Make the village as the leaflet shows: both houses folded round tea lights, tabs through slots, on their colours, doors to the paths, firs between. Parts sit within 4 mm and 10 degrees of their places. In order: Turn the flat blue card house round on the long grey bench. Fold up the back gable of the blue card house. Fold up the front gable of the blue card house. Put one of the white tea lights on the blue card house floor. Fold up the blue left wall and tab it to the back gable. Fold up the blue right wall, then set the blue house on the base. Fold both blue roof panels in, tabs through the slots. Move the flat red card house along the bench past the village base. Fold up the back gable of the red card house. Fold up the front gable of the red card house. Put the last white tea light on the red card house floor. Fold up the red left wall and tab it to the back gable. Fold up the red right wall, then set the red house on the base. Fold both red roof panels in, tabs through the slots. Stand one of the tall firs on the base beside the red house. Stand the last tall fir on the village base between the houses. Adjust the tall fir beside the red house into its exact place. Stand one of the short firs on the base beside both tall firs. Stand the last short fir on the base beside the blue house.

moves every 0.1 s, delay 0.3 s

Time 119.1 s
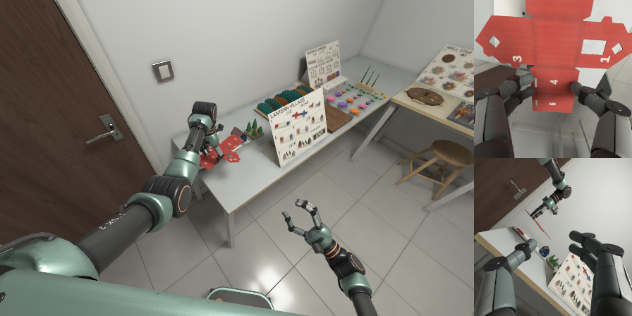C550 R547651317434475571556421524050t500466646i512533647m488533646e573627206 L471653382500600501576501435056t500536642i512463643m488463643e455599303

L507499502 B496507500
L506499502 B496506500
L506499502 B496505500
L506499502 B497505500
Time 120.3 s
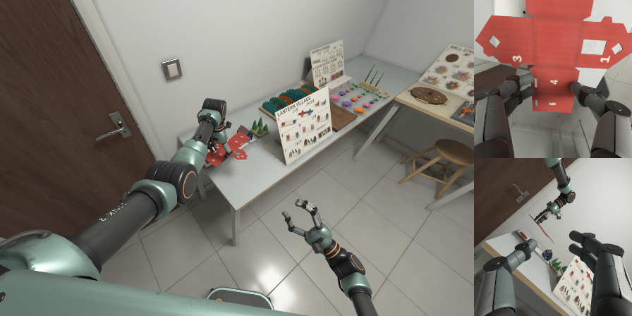C550 R547651317434475571556421524050t500466646i512533647m488533646e573627206 L478653386500600501576500435056t500536642i512463643m488463643e459591308

hold
L502498497500508500500
L504497496500516500500
L506496495500520500500
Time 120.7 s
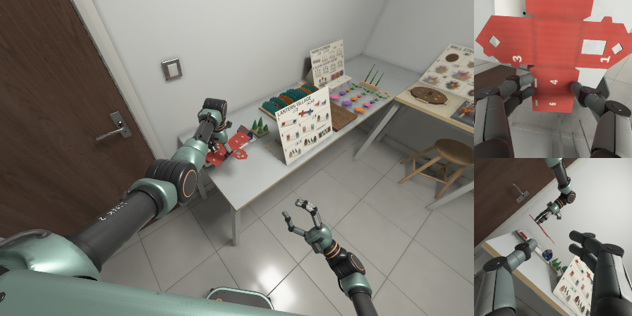C550 R547651317434475571556421524050t500466646i512533647m488533646e573627206 L478653386500600501576500435056t500536642i512463643m488463643e459591308

L506496496500520500500
L506496496500520500500
L505496496500520500500
L505496495500520500500
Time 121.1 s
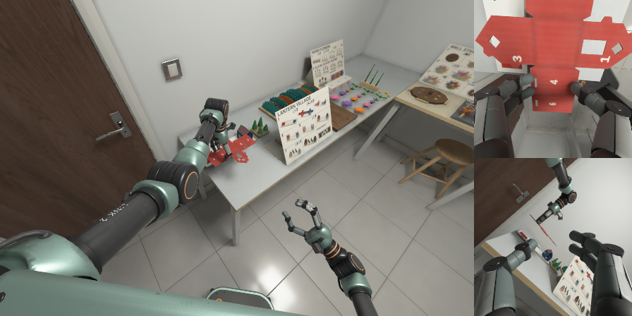C550 R547651317434475571556421524050t500466646i512533647m488533646e573627206 L480652384500600500557500418056t500536642i512463643m488463643e460592307

L505496496500519500500
L505496496500519500500
L505497496500519500500
L506497495500520500500
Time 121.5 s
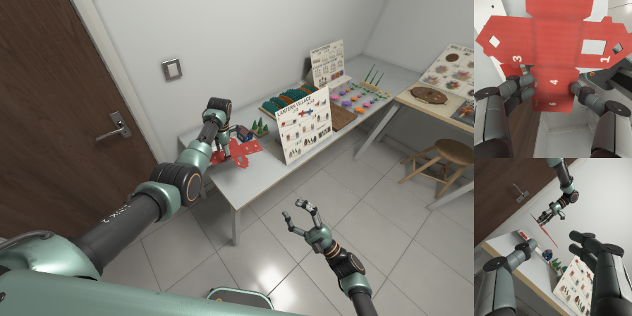C550 R547651317434475571556421524050t500466646i512533647m488533646e573627206 L483651383500600500531500405056t500536642i512463643m488463643e462593306

R499499501499500500500 L506496495500520500500
R497499512493499498500 L505496495500520500500
R494498524486498496500 L505496496500520500500
R493498530483498496500 L505497496500519500500
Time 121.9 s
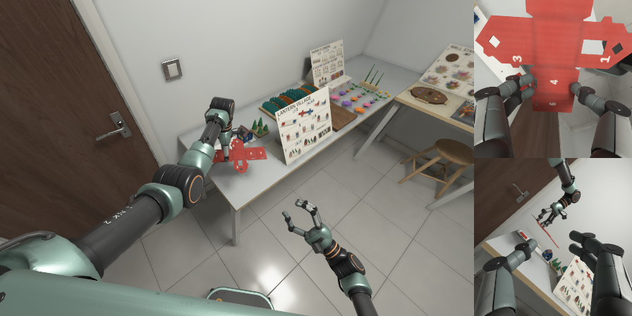C550 R547651317434476571556421525050t500466646i512533647m488533646e573627206 L486650382500600500503500400056t500536642i512463643m488463643e463593305

R493498531482498496500 L505496496500520500500
R493498531481498495500 L505496496500520500500
R493497530481498495500 L506496496500520500500
R493497531482498495500 L506496495500520500500
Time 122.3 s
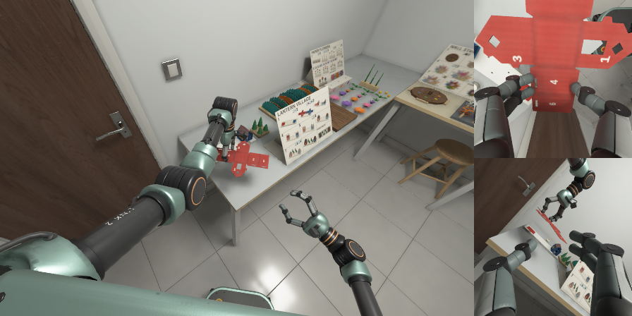C550 R544652329431495572551426544050t500466646i512533647m488533646e573628212 L488649381500600500474500403056t500536642i512463643m488463643e465594304

R493498531482498495500 L505497495500519500500
R493499531481498495500 L505497496500519500500
R493499531481498495500 L505496496500520500500
R493499531481498496500 L505496496500520500500
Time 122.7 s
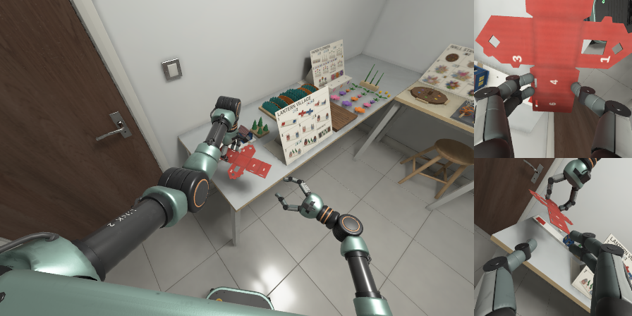C550 R541652342429518568544436563050t500466646i512533647m488533646e572630224 L491648379500600500448500415056t500536642i512463643m488463643e466594303

R493498531482498496500 L505497495500520500500
R493498531482498495500 L505497495500519500500
R493498531482498495500 L505496496500519500500
R493498531482498495500 L505496496500519500500
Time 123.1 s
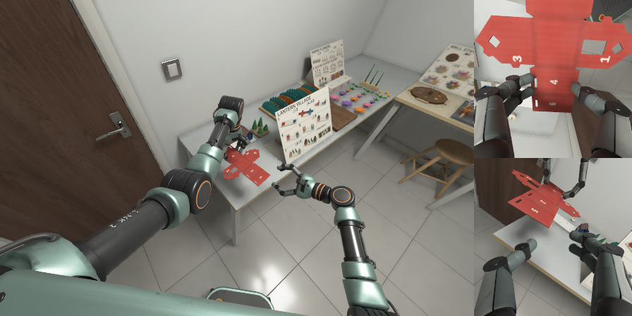C550 R538652355429540558538453580050t500466646i512533647m488533646e569629242 L493647378500600500425500434056t500536642i512463643m488463643e468594302

R492498532482498495500 L505496496499519500500
R493498532482498495500 L503497496499512500500
R493498529483498495500
R495498518489499497500
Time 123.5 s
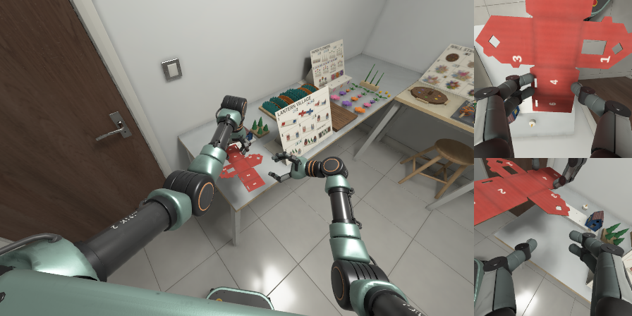C550 R536652369430558543533473590050t500466646i512533647m488533646e565621264 L496646377500600500410500457056t500536642i512463643m488463643e470594301

R498499505496500498500
hold
hold
hold
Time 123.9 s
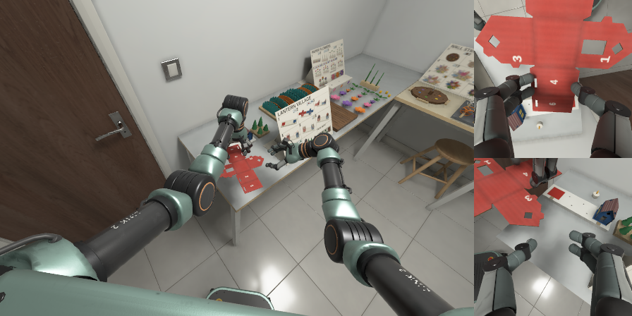C550 R534653376432567531531487594050t500466646i512533647m488533646e564611278 L496646376500600499408500460056t500536642i512463643m488463643e470594300

R499499499
hold
L498500499
hold
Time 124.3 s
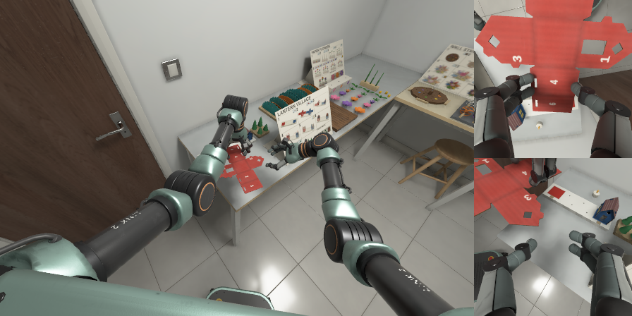C550 R534653376433567531531487594050t500466646i512533647m488533646e563611279 L496645376500600499408500460056t500536642i512463643m488463643e470594301

hold
hold
R500500499 L499500499
R500505499e501504503 L499505499e499505502
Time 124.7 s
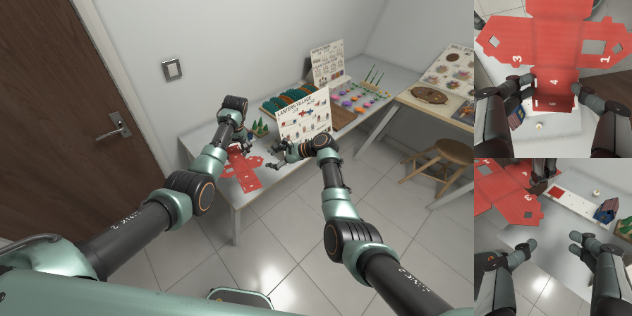C550 R534652376433567531531487594050t500466646i512533647m488533646e563611278 L496646376500600499408500460056t500536642i512463643m488463643e470594301

R500512499e501512503 L499512499e499513501
R499519499e500519502 L500519498e499519501
R499524499e500520502 L500523499e499521501
R499526499e500520503 L500526499e499521501
R500525498e501520503 L499526499e499521501
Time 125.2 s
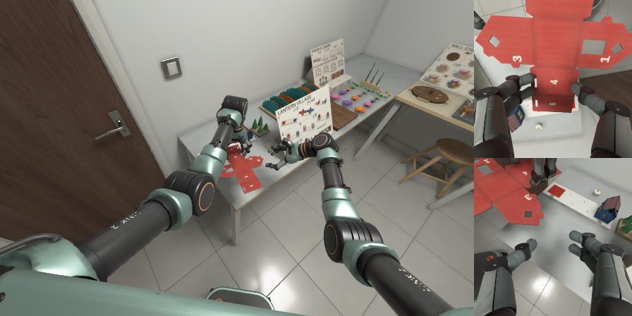C550 R534653376433567531531487594050t500466646i512533647m488533646e563613279 L496646376500600500408500460056t500536642i512463643m488463643e470595301

R500521499e501519502 L499522498e499520501
R500520498e500519502 L499520498e499520501
R499520498e500519502 L499519498e499520501
R499520499e500519503 L499520499e499519502
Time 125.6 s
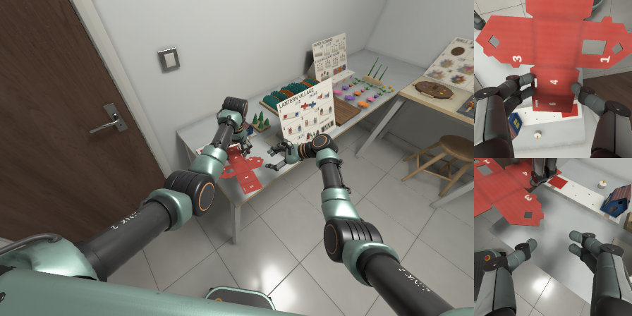C550 R534654376433567531531487594050t500466646i512533647m488533646e563612279 L496647376500600500408500460056t500536642i512463643m488463643e470595301

R499522499e500520503 L500522499e499521502
R499521499e500521503 L500521499e499521502
R499521498e500520502 L500521499e499521501
R500519498e500519502 L499519498e499520501
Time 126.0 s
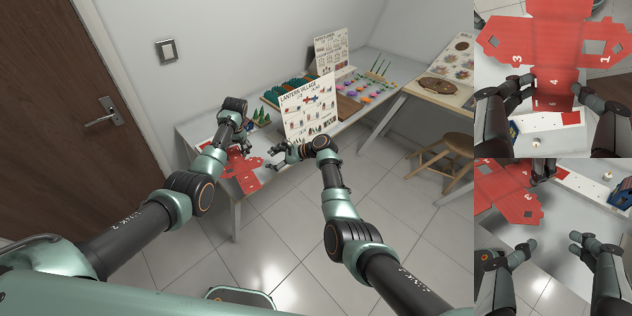C550 R534654377433567531531487594050t500466646i512533647m488533646e563612279 L496647376500600499408500460056t500536642i512463643m488463643e470596301

R500515499e501519502 L499515498e500519501
R500506499e501512503 L499506499e500512502
Re500503502
hold
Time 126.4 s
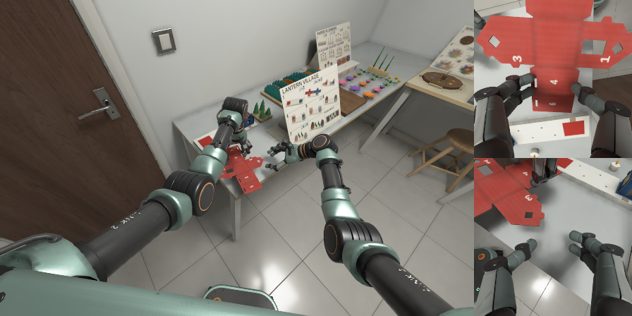C550 R534654376433567531531487594050t500466646i512533647m488533646e563612279 L496647376500600499408500460056t500536642i512463643m488463643e470595301

hold
hold
R498501500 L500501499
R491509503 L500507499501500499500
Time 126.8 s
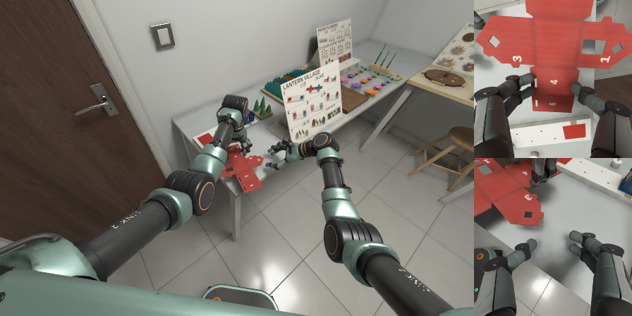C550 R534652376433567531531487594050t500466646i512533647m488533646e563611279 L496645376500600499408500460056t500536642i512463643m488463643e470594301

R484517506 L500513498
R481515507 L500518498
R483507506500500500500 L500519499
R489502503 L499521499
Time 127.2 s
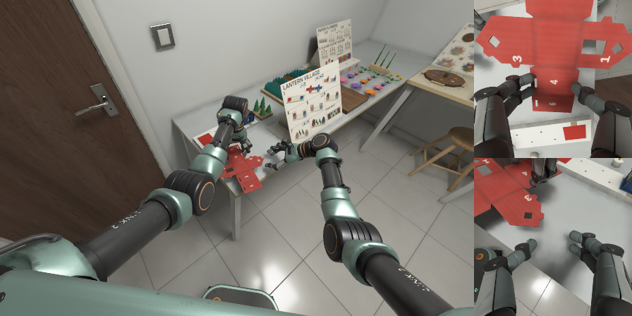C550 R532655377433567531531487594050t500466646i512533647m488533646e561610280 L496648376500600500408500460056t500536642i512463643m488463643e469595301

R496500500 L499521498
R499500499500500500500 L500516498
R498499499500500501500t500500499 L500511498
R495493499500501507500 L499505499
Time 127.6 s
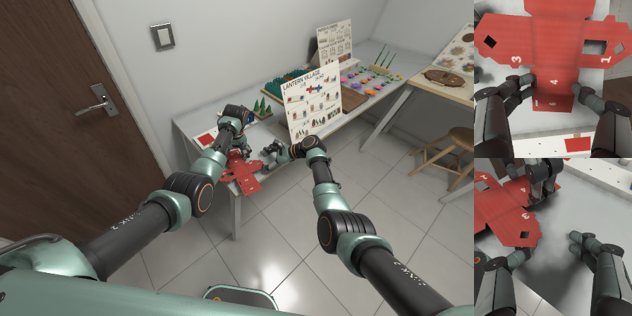C550 R526658380432567531531487594050t500466646i512533647m488533646e559608283 L496656376501600500408500460056t500536642i512463643m488463643e469595301

R491487500500503513500 L499502499
R489487499499505517500
R488490496497506518500
R486493490496509517500
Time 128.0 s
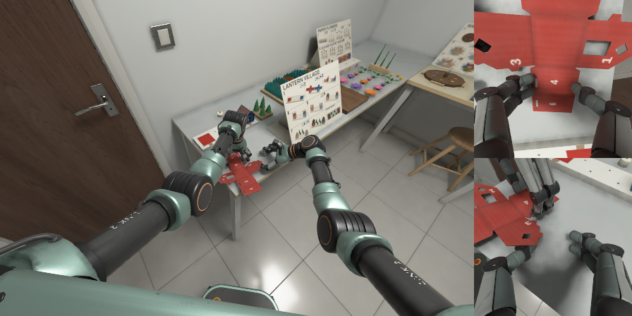C550 R525657380428562531532490594050t500466645i512533647m488533646e560608283 L496660377501600500408501460056t500537642i512464643m488464643e469595302

R485495485496511514500t500499501
R484498480496512511500
R487499480496512508500
R489500480497512505500
